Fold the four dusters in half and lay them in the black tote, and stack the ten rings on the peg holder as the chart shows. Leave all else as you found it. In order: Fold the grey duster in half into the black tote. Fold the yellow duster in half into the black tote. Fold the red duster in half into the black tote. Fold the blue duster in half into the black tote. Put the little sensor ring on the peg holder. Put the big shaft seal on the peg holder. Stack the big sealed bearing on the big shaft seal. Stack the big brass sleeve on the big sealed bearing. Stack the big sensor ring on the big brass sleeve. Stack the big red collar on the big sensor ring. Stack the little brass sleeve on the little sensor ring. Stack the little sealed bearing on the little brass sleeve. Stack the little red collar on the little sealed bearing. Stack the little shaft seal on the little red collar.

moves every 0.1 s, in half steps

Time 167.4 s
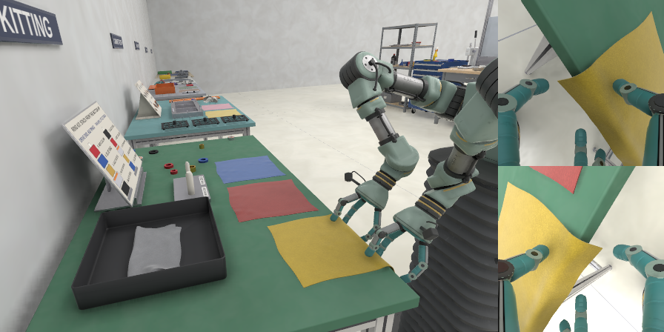C521 R564627441439578486576563518094t500445646i548528647m452528647e579523482 L575627402439578485424437482093t500554646i547473647m453472646e606522373

R488500495e491516524 L487500498e499516474
R486498496e491516524 L486498496e502516475
R486498496e491514524 L485496498e502514475
R486498496e491516524 L486498496e502516475
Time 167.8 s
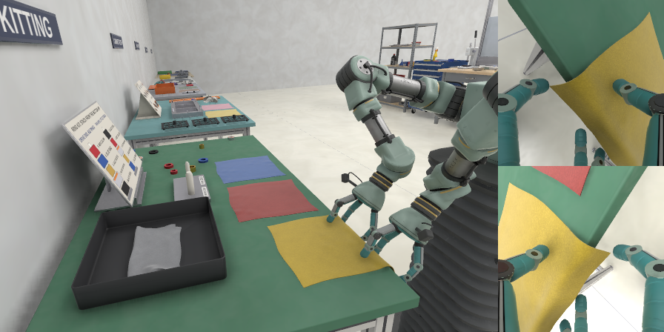C521 R561627440439578486576563518094t500445646i548528647m452528647e578526486 L572627401439578485424437482093t500554646i548473647m453472646e606524369

R487498498e493516522 L487498498e500516479
R489496496e493514522 L489498496e502516477
R493498498e493516519 L493498498e502516477
R494498500e495516518 L496498498e501516480
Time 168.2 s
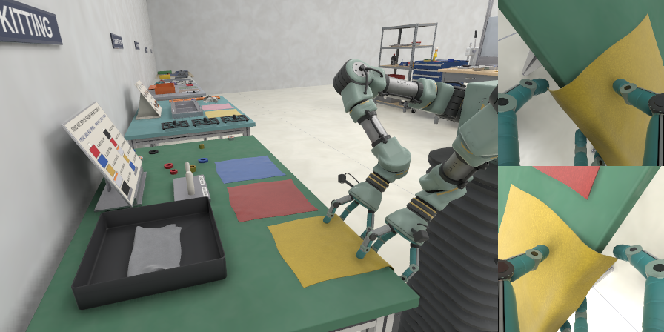C521 R559628439439578486576563518094t500445646i548528647m452528647e576528489 L569627400439578485424437482093t500554646i548473647m453472646e607527365

Le501512486
hold
hold
hold
Lt500504500i503498500m497499500
